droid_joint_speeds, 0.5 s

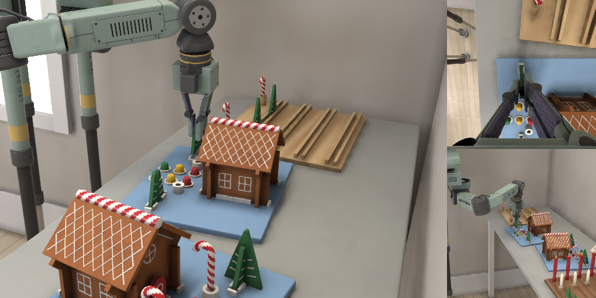R joints 84 94 -78 126 -75 94 -52, 578 -113 79, -1 8 -100, 100 10 0, 7. Torso joints 618. Base. Camera 1005 -1017 474, -34 85 -40, 92 39 3

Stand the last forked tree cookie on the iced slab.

[0.01, -0.02, -0.04, 0.02, -0.06, -0.03, 0.00, 0.93, 0.000, 0.000, 0.000, 0.000]
